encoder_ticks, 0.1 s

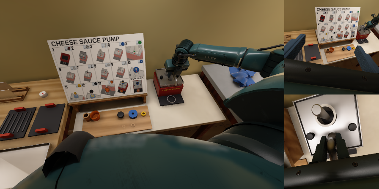R joints 57 65 -73 92 -117 65 47, 503 -407 151, 27 -8 -96, -29 -96 0, 20. L joints 14 52 58 142 -71 98 7, 291 296 532, 73 -56 -40, -63 -78 -6, 110. Torso joints 482. Base. Head -25 52. Camera 97 -31 643, 56 -26 -79, -42 -91 0
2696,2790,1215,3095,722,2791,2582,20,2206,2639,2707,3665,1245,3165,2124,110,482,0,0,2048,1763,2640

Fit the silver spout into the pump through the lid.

2688,2783,1211,3084,719,2780,2581,10,2207,2641,2705,3665,1244,3163,2125,110,482,0,0,2048,1763,2640
